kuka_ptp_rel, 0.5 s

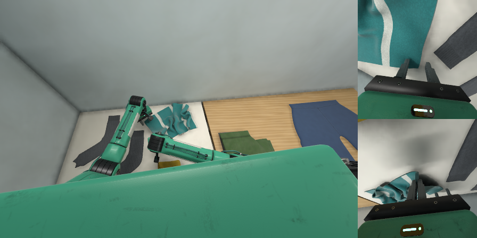R joints 19 7 -66 96 -6 -87 68, 455 54 859, 46 -2 -89, 3 100 0, 4. L joints 25 4 -23 71 14 -93 50, 611 146 834, 1 -1 -100, -49 87 -1, 44. Torso joints 834. Base. Camera 123 -10 1610, 52 -8 -85, -14 -99 0

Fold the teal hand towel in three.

R: GRIP(5.7)
L: PTP_REL {A1 0.00, A2 -0.33, A3 -0.02, A4 -1.82, A5 -0.17, A6 1.19, A7 0.08}
